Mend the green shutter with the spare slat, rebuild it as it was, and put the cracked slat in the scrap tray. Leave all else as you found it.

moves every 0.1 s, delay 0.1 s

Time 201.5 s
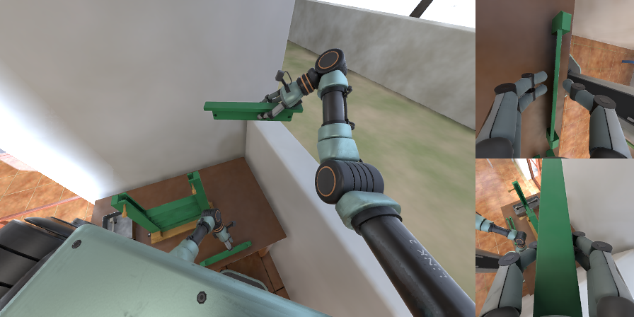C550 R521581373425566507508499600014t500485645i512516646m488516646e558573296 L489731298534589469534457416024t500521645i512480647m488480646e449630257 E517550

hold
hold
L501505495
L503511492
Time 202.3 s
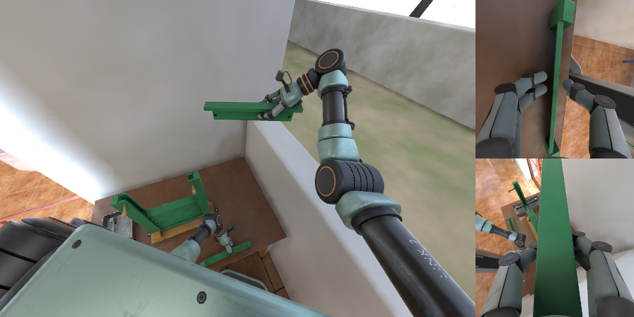C550 R521581373425566507508499600014t500485645i512516646m488516646e558573296 L491738295534589469534457416024t500521645i512480647m488480646e450630259 E517550

L501506495
hold
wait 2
Lt500496500i500505500m500505500
hold
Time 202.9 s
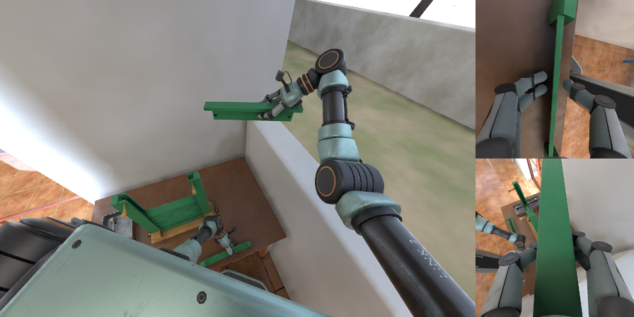C550 R521581373425566507508499600014t500485645i512516646m488516646e558573296 L491740294534588468534457416024t500521645i512480647m488480646e452630261 E517550

Lt500496500i500505500m500505500
Lt500496500i500505500m500505500
Lt500496500i500505500m500505500
Lt500496500i500505500m500505500
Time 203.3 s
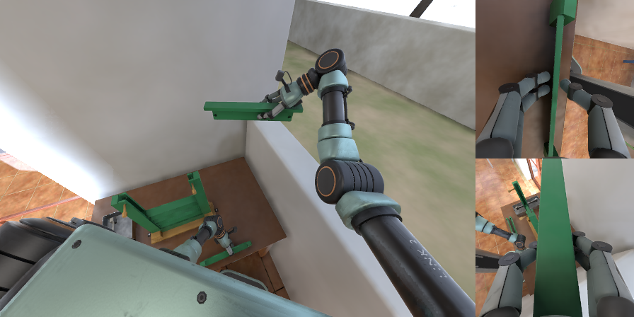C550 R521581373425566507508499600014t500485645i512516646m488516646e558573296 L491740294534588468534457417014t500516645i512485647m488486647e452630261 E517550

Lt500496500i500505500m500505500
Lt500496500i500505500m500505500
Lt500501500i500506500m500505500
Lt500493497i500506497m500506497
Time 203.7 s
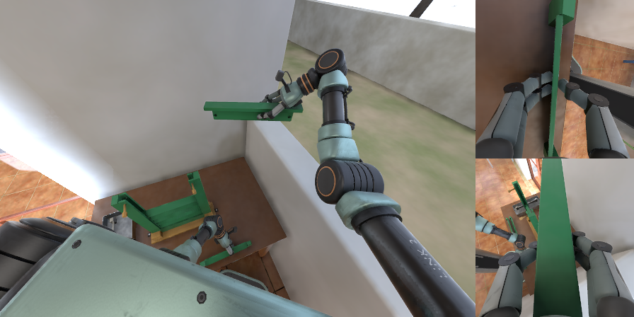C550 R521581373425566507508499600014t500485645i512516646m488516646e558573296 L491740294534588468534457416005t500513646i512490647m488490647e452630261 E517550

Lt500484492i500511494m500511494
Lt500477488i500515492m500515492
L500493499
L500484499
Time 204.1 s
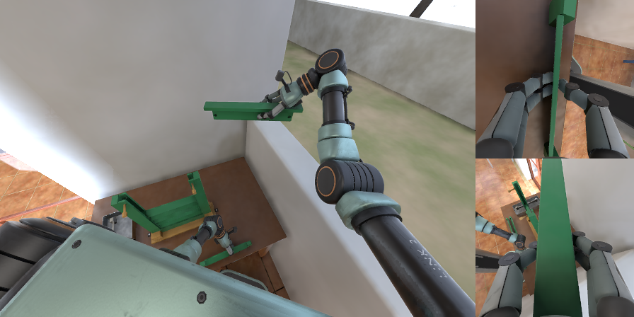C550 R521581373425566507508499600014t500485645i512516646m488516646e558573296 L491740294534588468534457417002t500512645i512492646m488492646e452630261 E517550

L495472499500499499500
L487462498500499498500
L476457498500499497500
L468455498500498495500
